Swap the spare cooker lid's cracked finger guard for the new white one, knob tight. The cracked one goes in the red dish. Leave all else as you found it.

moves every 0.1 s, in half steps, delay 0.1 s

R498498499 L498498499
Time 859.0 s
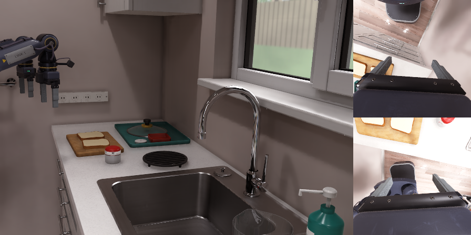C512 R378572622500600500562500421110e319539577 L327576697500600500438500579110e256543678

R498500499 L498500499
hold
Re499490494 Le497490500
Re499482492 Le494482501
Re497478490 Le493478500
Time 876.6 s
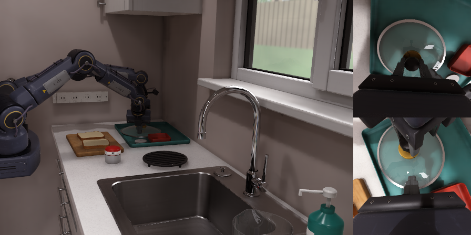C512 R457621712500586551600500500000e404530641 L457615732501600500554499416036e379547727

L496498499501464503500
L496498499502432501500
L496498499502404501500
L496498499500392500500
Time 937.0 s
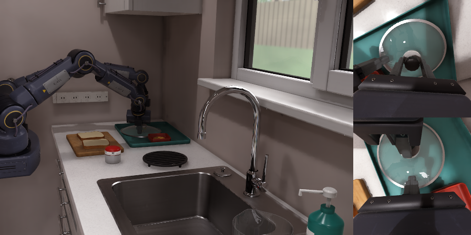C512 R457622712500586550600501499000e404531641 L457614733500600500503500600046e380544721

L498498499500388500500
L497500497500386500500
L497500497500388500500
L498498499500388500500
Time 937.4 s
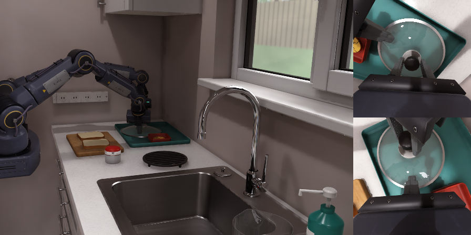C512 R457622712500586550600501499000e404530641 L457614733500600500428500570046e380543719

L498498499500388500500
L498498499500388500500
L498498499500386500500
L498498499500390500500
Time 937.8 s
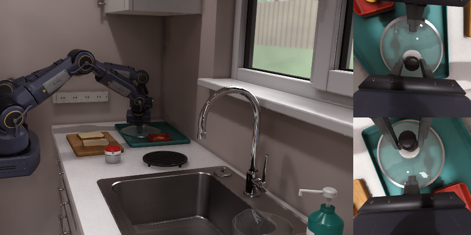C512 R457622712500586550600501499000e404530641 L457614733500600500401500483046e381543716

L498498499501388498500
L498500499501386498500
L498498499500390500500
L496500499500400500500
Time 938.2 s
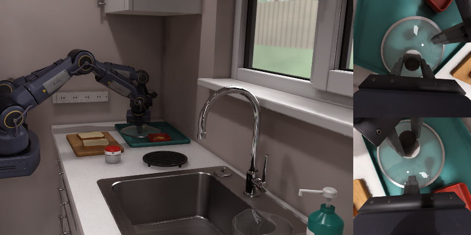C512 R457622712500586550600501499000e404530641 L457614733500600500437500422046e382542715

L497498497500430500500
L499498497500460500500
L498498499500484500500
L498500499
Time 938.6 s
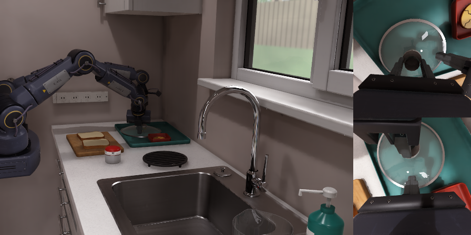C512 R457622712500586550600501499000e404530641 L457614733500600500488500401046e382542713

hold
hold
L498498499500502500460
L498498499500502500460
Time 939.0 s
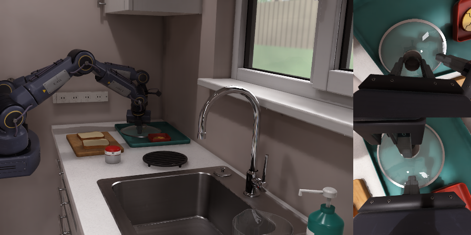C512 R457622712500586550600501499000e404530641 L457614733500600500489500401046e382542713

L496498499500502500460
L496500499500504500500e499504508
L498500499500516500490
L498502499500534500490
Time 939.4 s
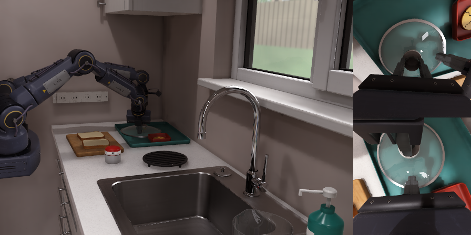C512 R457622712500586550600501499000e404530641 L457614733500600500483500402036e382542714

L498502499500566500490
L498502499500596500500
L498502499501608498500
L498502499501612498500
